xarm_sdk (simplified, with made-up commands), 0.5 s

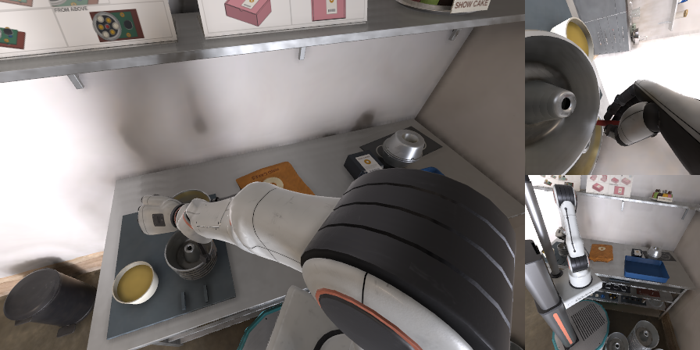R 200 631 1016, 54 46 -71, -63 78 3, 6, tips 20 53 176, 34 80 177, 9 81 180, -14 62 79, -31 60 72. Base. Head 26 50. Camera 9 193 1645, 58 28 -77, 44 -90 0
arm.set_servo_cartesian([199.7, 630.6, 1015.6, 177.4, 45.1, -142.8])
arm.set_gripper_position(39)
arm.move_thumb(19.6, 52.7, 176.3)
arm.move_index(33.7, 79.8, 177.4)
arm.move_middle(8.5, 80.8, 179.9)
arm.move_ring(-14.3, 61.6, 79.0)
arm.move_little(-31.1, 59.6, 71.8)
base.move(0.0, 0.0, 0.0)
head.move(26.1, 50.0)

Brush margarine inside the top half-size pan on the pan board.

arm.set_servo_cartesian([270.0, 682.4, 1005.9, 176.4, 45.1, -143.1])
arm.set_gripper_position(0)
arm.move_thumb(22.6, 79.7, 166.4)
arm.move_index(30.6, 67.7, 172.5)
arm.move_middle(8.5, 67.4, 173.3)
arm.move_ring(-14.5, 61.9, 78.6)
arm.move_little(-30.2, 58.9, 72.7)
